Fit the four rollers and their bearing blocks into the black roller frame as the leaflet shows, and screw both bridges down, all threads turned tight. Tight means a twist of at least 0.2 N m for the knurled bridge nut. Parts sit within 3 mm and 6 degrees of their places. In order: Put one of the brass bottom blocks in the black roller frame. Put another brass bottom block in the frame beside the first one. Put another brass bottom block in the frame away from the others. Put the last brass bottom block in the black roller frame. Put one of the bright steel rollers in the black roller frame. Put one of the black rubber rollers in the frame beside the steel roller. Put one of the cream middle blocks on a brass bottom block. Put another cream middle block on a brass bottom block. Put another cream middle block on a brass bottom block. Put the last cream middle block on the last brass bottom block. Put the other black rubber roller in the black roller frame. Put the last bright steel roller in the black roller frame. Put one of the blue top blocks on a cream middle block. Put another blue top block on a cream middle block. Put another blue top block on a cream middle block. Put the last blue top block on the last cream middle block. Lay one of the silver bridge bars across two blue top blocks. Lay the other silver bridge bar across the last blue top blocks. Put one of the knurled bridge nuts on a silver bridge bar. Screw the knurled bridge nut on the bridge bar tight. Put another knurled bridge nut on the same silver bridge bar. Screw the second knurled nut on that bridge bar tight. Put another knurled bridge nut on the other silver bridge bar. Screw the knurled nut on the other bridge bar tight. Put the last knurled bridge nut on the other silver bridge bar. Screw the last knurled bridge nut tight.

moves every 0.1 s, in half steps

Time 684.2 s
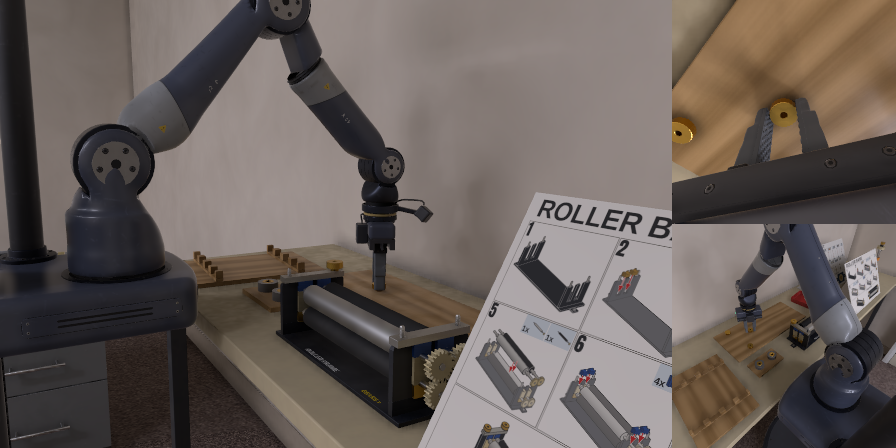C510 R520580533500600500502500400026e474454510

hold
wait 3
R498474499
R498448499500498500500
R497432495500480500500
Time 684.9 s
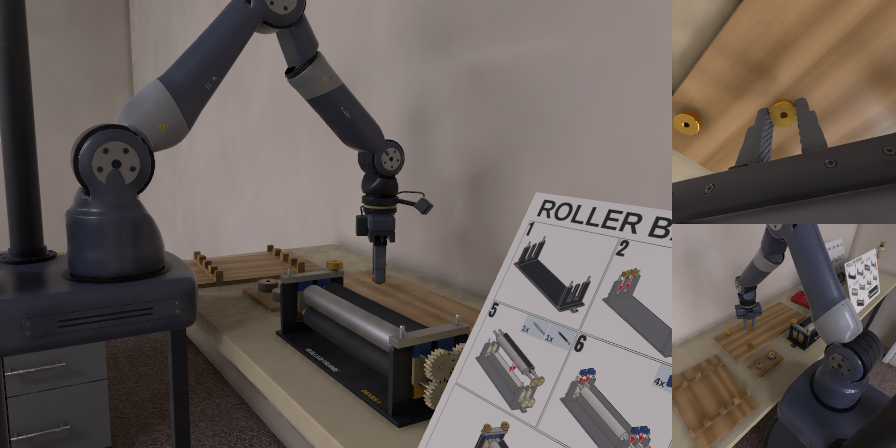C510 R520574533500600500503500400026e472451509

R495424490500460500500
R488426484500446500500
R484436478500438500500
R480448471499436502500
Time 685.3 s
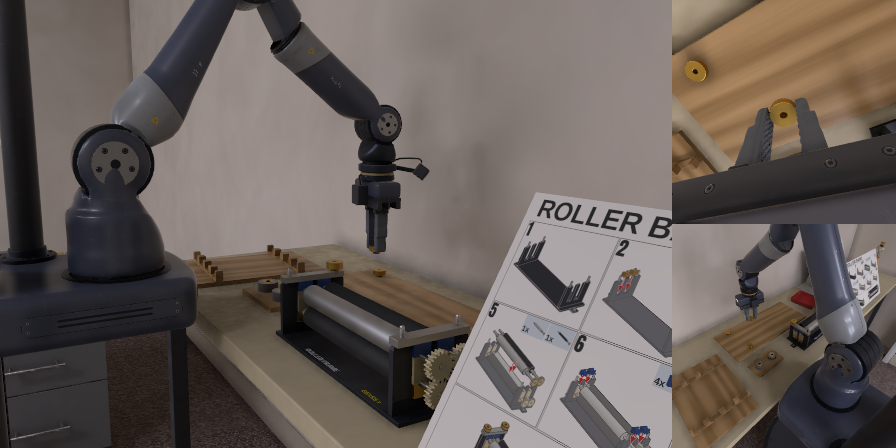C510 R518559530501600501540500408026e463443504

R477456466499438502500
R472462460500436500500
R471470458500436500500
R470476455500436500500
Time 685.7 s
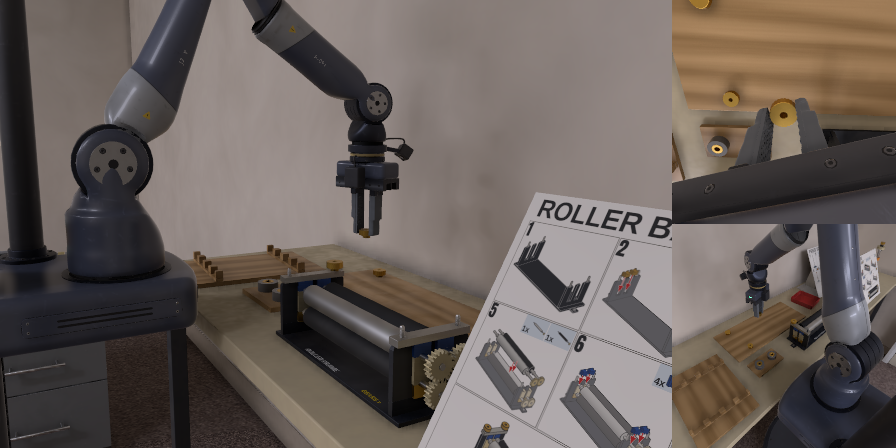C510 R513552523500600501574500433026e455437498

R471482458500436500500
R470486455500436500500
R470490455500436500500
R468494455500436500500
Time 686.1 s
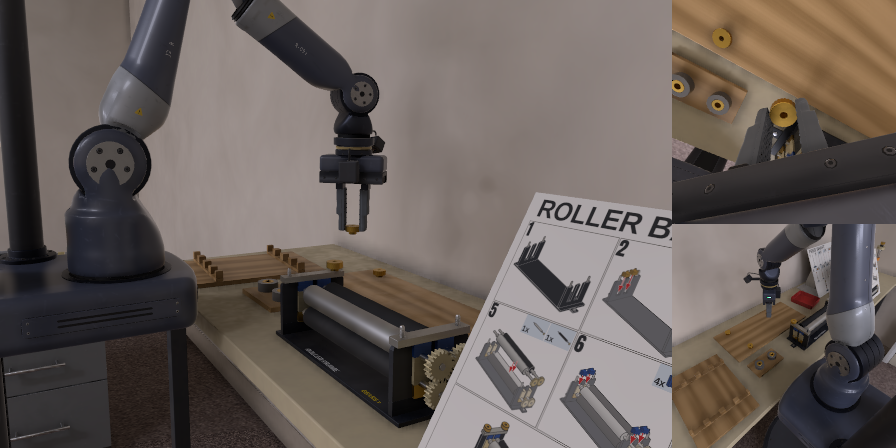C510 R506548512500600501598500482026e448432492

R468496455500436500500
R468496455498436499500
R468494455498436499500
R468494453499436502500
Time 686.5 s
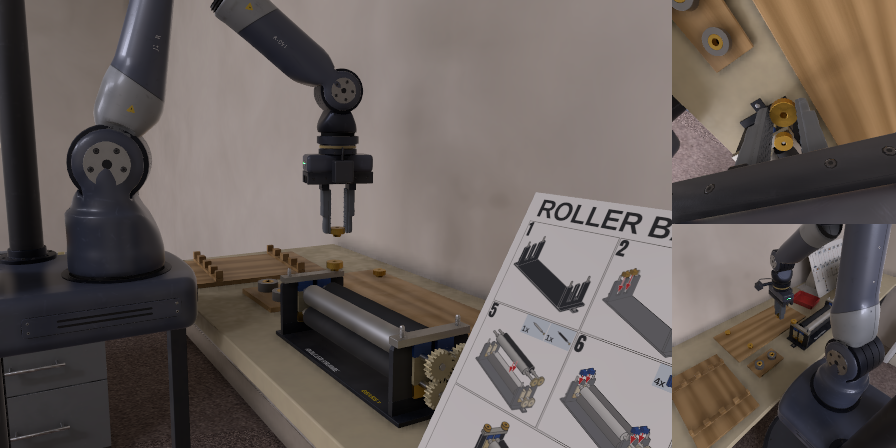C510 R499547502501600500595499530026e441430488

R468496453499436502500
R465496450500436500500
R465496450500436500500
R464496447500436500500
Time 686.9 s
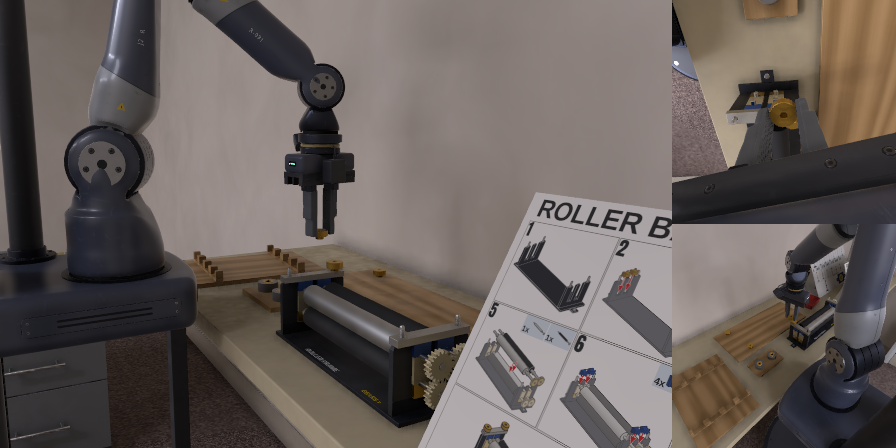C510 R492547492500600500570500571026e434428484

R463496445500438500500
R463500445500448500500
R464504447500462500500
R472510460498480499500
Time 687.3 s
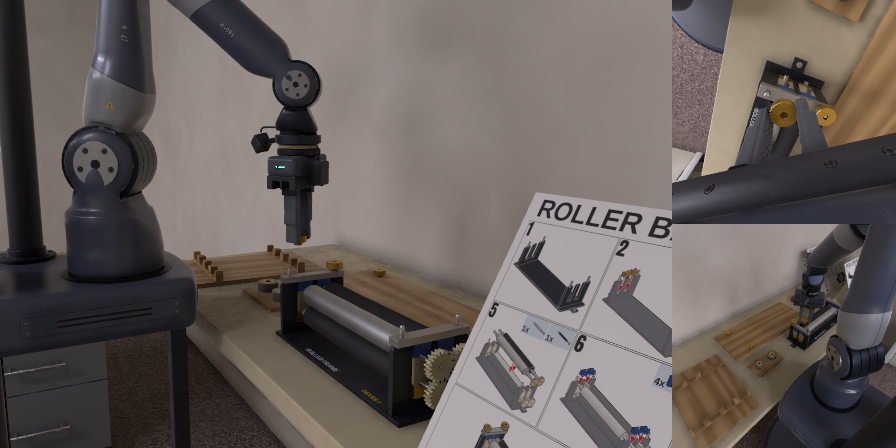C510 R485547481500600501540499591026e427426481

R482514476
R493510489
hold
hold
hold
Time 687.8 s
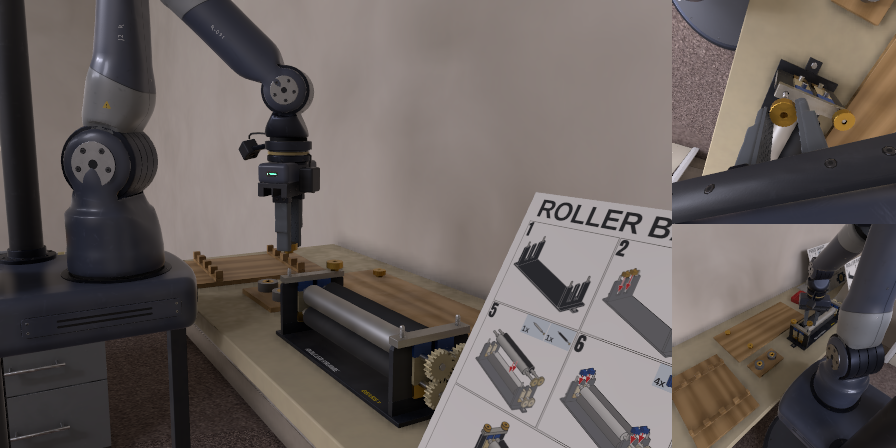C510 R482549476500600500535500594026e427426480

hold
hold
R500500500
R502502501
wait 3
R498500499
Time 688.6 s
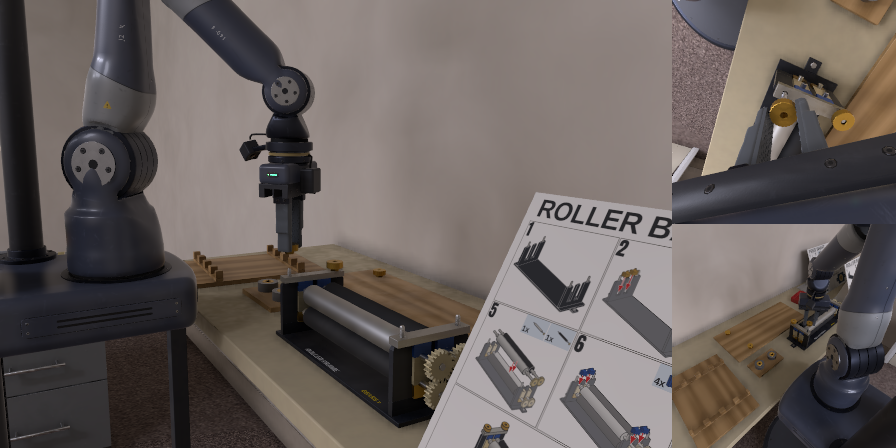C510 R482549476500600500535500594026e428426480

R498506499
R500510500
R500510500501500502500
R500510500
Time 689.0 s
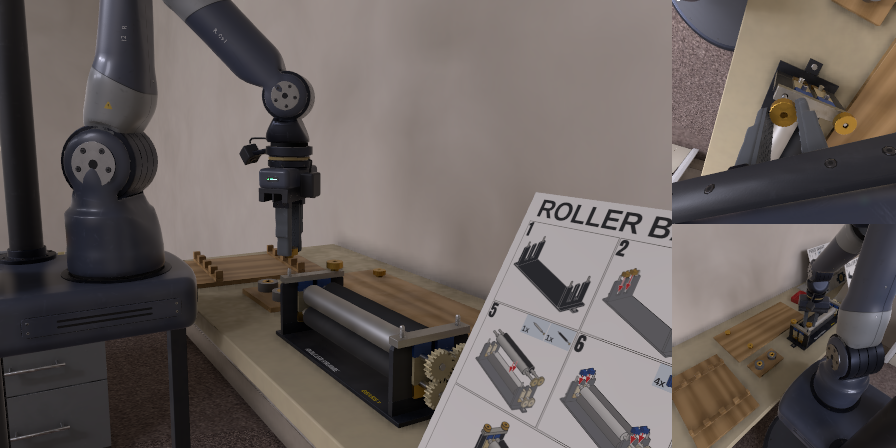C510 R482551477500600500535500594026e430427480

R500510500
R500510500
R500508500
R500508500
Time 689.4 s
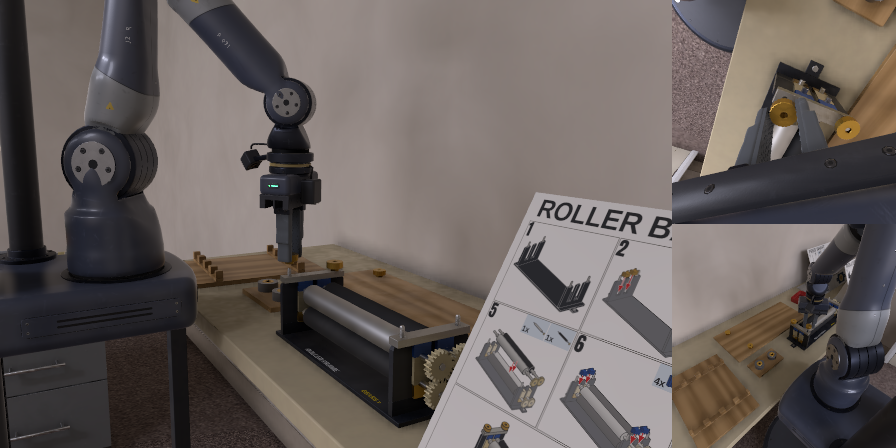C510 R482553477499600500535500594026e432427480

R500508500
R500510500
R500510500
R500508500
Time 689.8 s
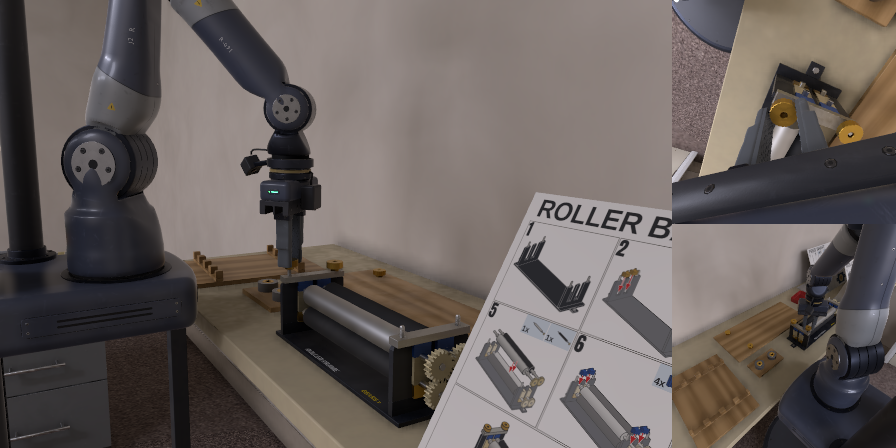C510 R482555477499600500535500594026e435428480

R500508500
R498510499
R498508499
hold
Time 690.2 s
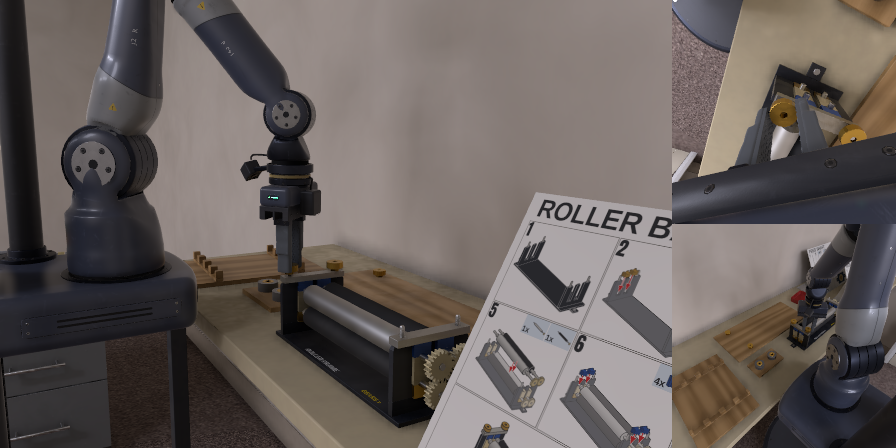C510 R482557477500600500535500594026e437428480

hold
R500502500500514500500
R500504500500536500500
R500504500500566500500
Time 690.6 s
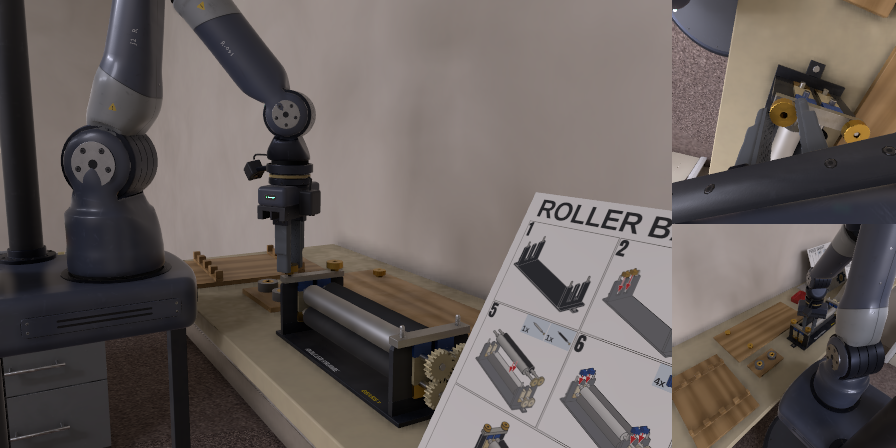C510 R482557477500600500547500588026e437428480

R500504500498592499500
R500504500498606499500
R500504500500608500500
R500502500500606500500
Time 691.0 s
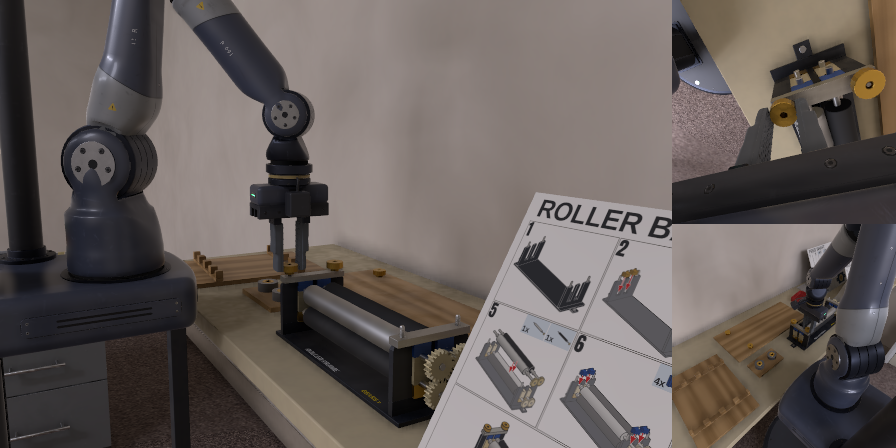C510 R482557477500600500594500534026e436428480

R500502500500608500500
R502502501500606500500
R502502501499606502500
R502502501500606500500
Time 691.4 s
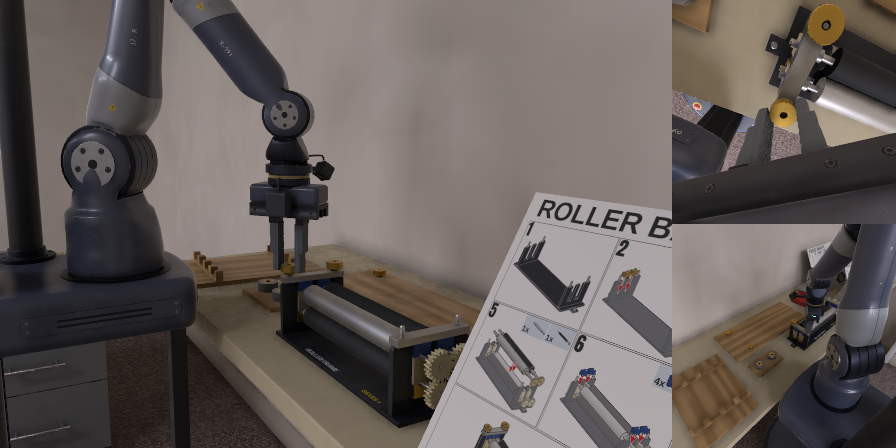C510 R482557477500600500593500464026e437428480

R502502501500608500500
R502502501500608500500
R502502501500606500500
R502502499500606500500
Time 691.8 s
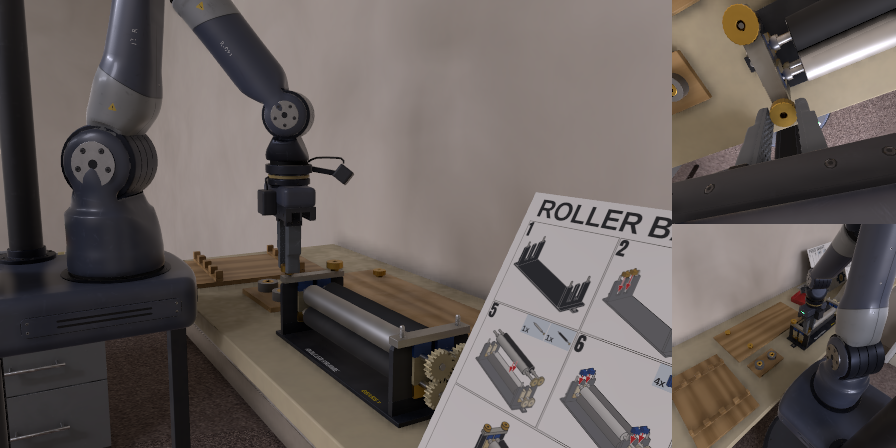C510 R482557477500600500529501404026e437428480

R502502499498606499500
R502502499498608499500
R502502499500608500500
R502502499500608500500
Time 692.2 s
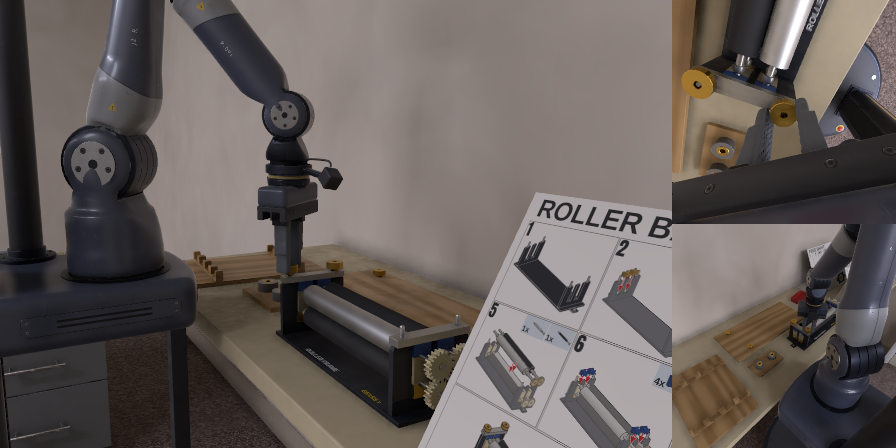C510 R482557477500600501451500413025e437428480

R502502499498608499500
R502502499498608499500
R502502499498606499500
R503502497498606499500
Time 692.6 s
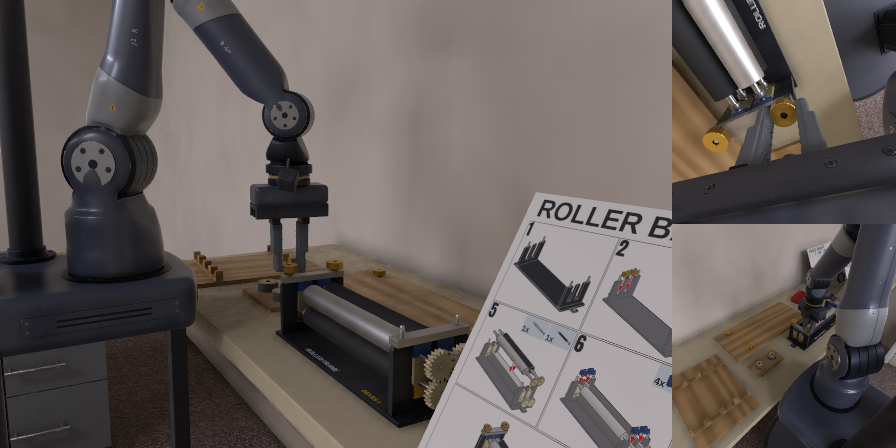C510 R482558477500600500403500475025e437428480

R501502496500606500500
R501502498500608500500
R501502498498608501500
R501502498498606501500
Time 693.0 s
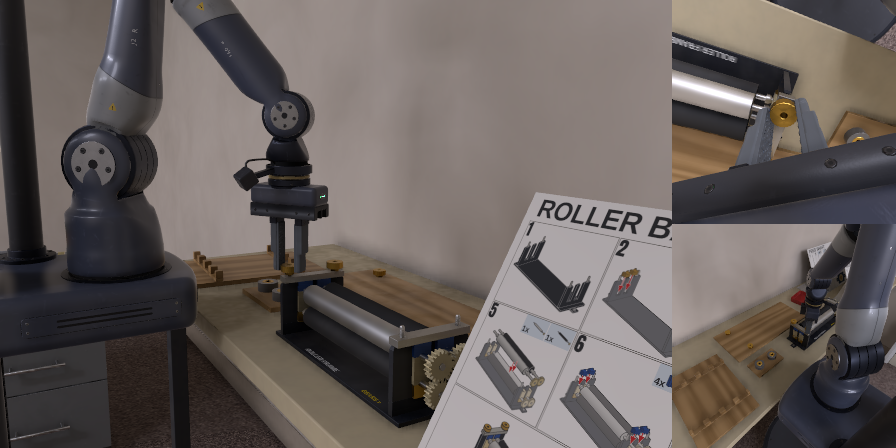C510 R482558477500600501415500552025e437428480

R501502498498608501500
R501500498500606500500
R501500498500600500500
R501500498498564499500
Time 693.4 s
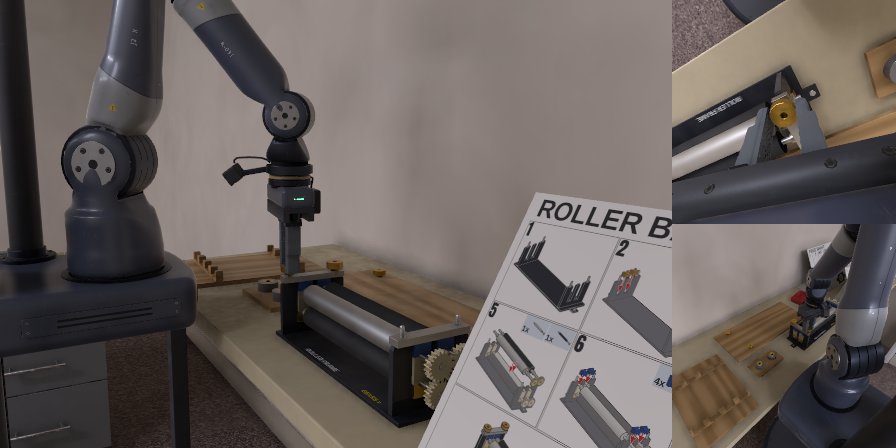C510 R482558477500600501477499597025e437428480

hold
hold
R501500498500500500500
hold
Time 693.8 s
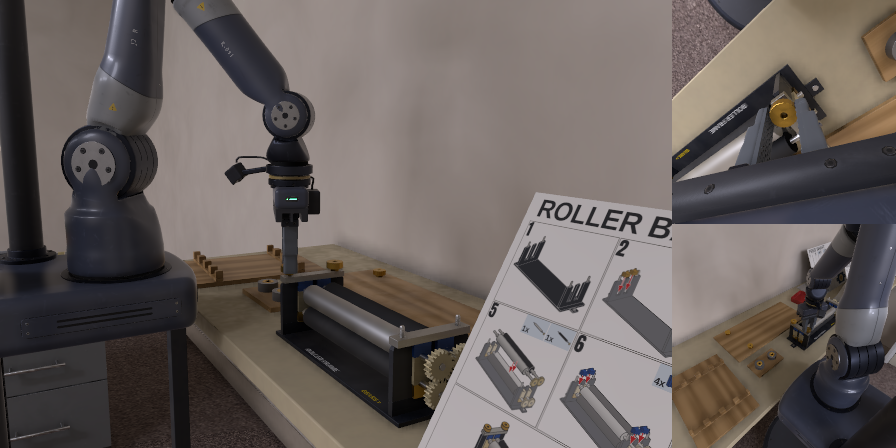C510 R482558477500600501487499599025e437428480

hold
R501500498500484500510
R501500498500464500509
R500502500500434500500
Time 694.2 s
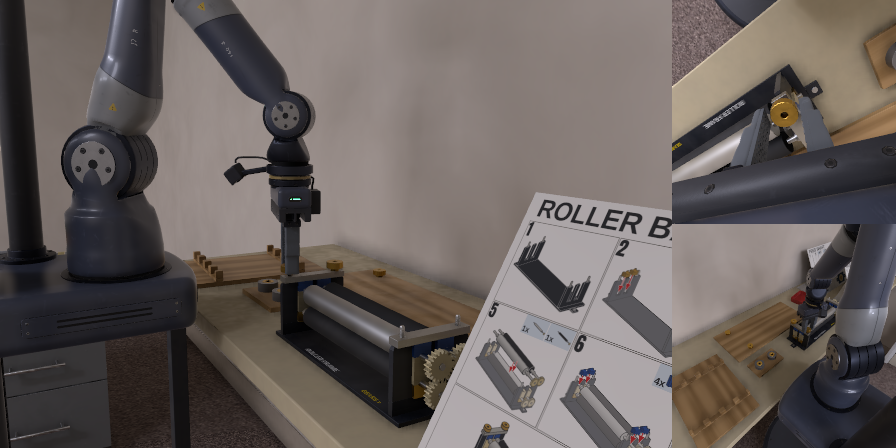C510 R482558477500600500475500597035e437428480

R498500499500406500500
R498500499500394500500
R500500500502394501500
R500500500502392501500
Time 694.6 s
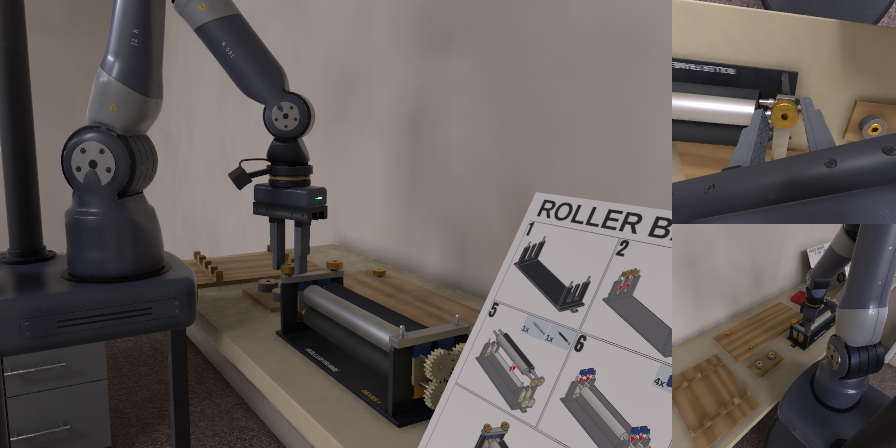C510 R482558477499600500415499553034e437428480

R500498500501394498500
R500500500501394498500
R500500500502392501500
R500500500502392501500
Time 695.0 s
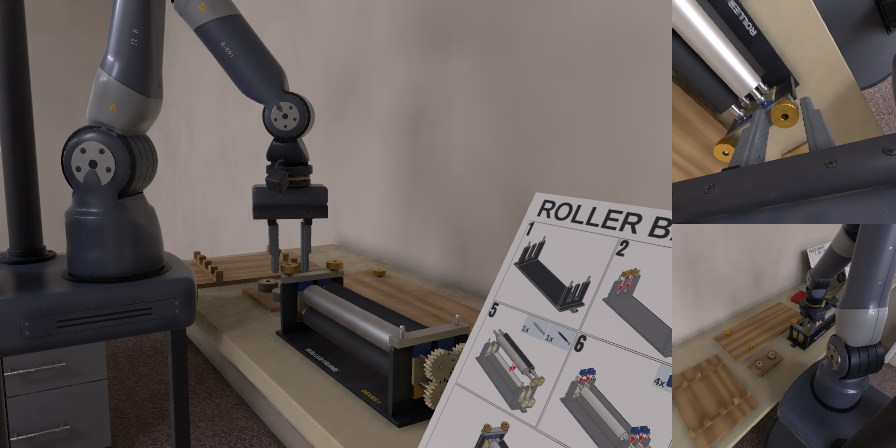C510 R482558477500600500403500474034e437428480

R500500500500394500500
R499500498500394500500
R501500498500392500500
R500498500502392501500
